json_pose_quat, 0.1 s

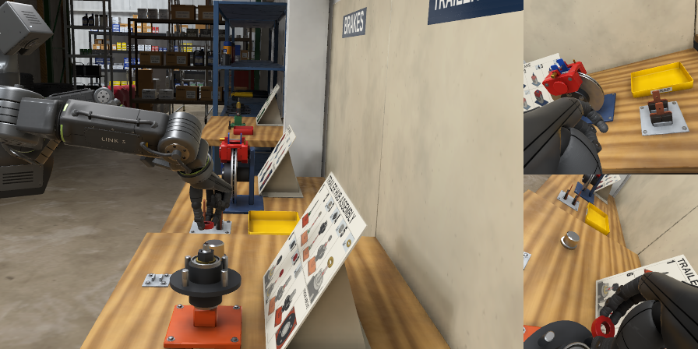R 302 -608 1048, 2 1 -100, 86 50 2, 20, tips 13 23 104, 20 55 105, 6 56 105, -9 35 47, -18 35 43. L 521 359 1042, -2 -35 -94, -100 8 -1, 37, tips 12 -5 95, 13 -73 96, 5 -36 62, -9 -34 55, -18 -33 49. Base. Camera -178 -1560 1368, 52 83 -21, 85 -53 2
{"right": {"position": [0.302, -0.608, 1.048], "rotation": [0.007, 0.498, 0.867, 0.007], "gripper": 0.020, "thumb": [0.013, 0.023, 0.104], "index": [0.020, 0.055, 0.105], "middle": [0.006, 0.056, 0.105], "ring": [-0.009, 0.035, 0.047], "little": [-0.018, 0.035, 0.043]}, "left": {"position": [0.521, 0.359, 1.042], "rotation": [0.127, 0.666, -0.725, 0.122], "gripper": 0.037, "thumb": [0.012, -0.005, 0.095], "index": [0.013, -0.073, 0.096], "middle": [0.005, -0.036, 0.062], "ring": [-0.009, -0.034, 0.055], "little": [-0.018, -0.033, 0.049]}, "base": [0.000, 0.000, 0.000]}

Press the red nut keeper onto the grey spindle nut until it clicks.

{"right": {"position": [0.290, -0.634, 1.037], "rotation": [0.006, 0.504, 0.864, 0.003], "gripper": 0.006, "thumb": [0.015, 0.040, 0.099], "index": [0.018, 0.045, 0.102], "middle": [0.005, 0.048, 0.102]}, "left": {"little": [-0.018, -0.033, 0.050]}}
